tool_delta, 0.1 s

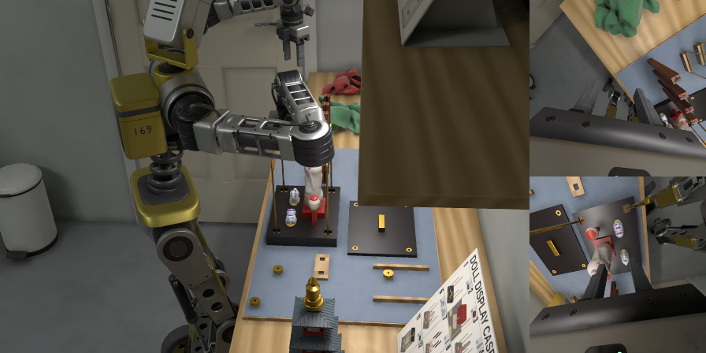R 16 947 1584, 1 100 2, -99 1 13, 38. L 38 882 2062, 0 100 0, 57 0 -82, 57. Base. Camera 1186, -3 54 84, 100 6 0

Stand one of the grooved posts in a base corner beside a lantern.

R461489467500500500500 L500500500 B500500500
